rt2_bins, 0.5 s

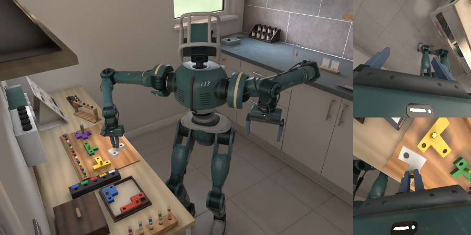R 335 -379 108, -1 0 -100, 32 -95 0, 12. L 345 380 355, 0 0 -100, 0 -100 0, 110. Base. Camera 1339 466 1013, -78 -36 -51, -40 92 -4

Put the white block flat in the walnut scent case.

0 171 181 128 127 127 1 255 128 128 128 128 128 128 0 128 128 128
